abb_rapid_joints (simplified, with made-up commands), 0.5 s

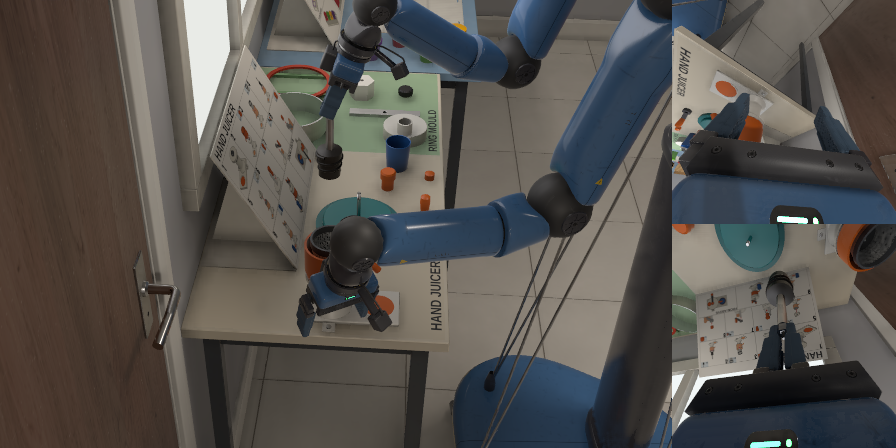R joints -19 14 111 -8 -107 20, 540 -90 1098, 34 -3 -94, 8 100 0, 10. L joints 19 13 85 20 -95 -80, 526 288 944, 15 -30 -94, 89 45 0, 92. Torso joints 829. Base. Camera 509 1350 1984, 1 -78 -63, -100 -2 1
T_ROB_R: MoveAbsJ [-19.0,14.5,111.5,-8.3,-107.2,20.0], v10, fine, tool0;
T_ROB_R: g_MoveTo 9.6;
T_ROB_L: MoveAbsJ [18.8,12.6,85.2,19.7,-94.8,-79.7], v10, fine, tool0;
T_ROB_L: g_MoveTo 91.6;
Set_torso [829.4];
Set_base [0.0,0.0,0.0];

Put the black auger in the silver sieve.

T_ROB_R: MoveAbsJ [-33.0,23.6,103.3,-12.5,-109.8,30.6], v300, fine, tool0;
T_ROB_R: g_MoveTo 0.0;
T_ROB_L: MoveAbsJ [18.8,12.6,85.3,19.7,-94.8,-79.8], v10, fine, tool0;
